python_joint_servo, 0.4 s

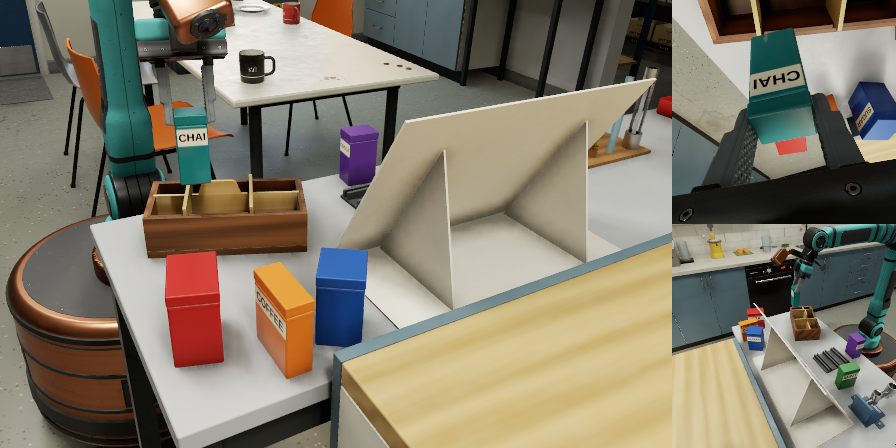R joints 43 -3 94 -4 68 12, 524 -449 1059, 21 -29 -93, 81 58 0, 42. Base. Camera 951 -1110 1334, -27 83 -49, 94 33 3
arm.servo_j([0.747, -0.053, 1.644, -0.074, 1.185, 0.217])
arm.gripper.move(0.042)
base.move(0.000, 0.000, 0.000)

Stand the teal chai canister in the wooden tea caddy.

arm.servo_j([0.751, -0.181, 1.783, -0.127, 1.198, 0.371])
arm.gripper.move(0.032)
